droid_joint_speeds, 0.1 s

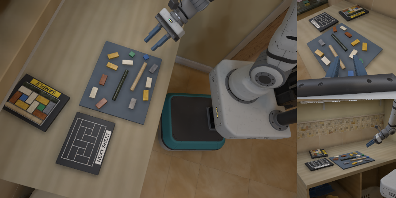R joints 39 18 136 85 51 34, 480 -116 128, 65 47 -60, 58 -81 -1, 33. Torso joints 499. Camera 592 313 733, -16 -32 -94, -99 1 16

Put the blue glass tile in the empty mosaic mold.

[0.04, 0.13, -0.05, 0.17, -0.13, -0.07, 0.70, 0.000]
